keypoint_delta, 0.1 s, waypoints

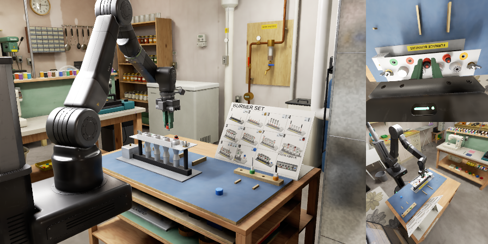R -72 325 1350, 0 100 -1, 74 -1 -67, 19. Base. Camera 524, 0 22 97, 100 2 0

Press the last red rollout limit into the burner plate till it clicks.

R461510518503499497495500506 B500500500
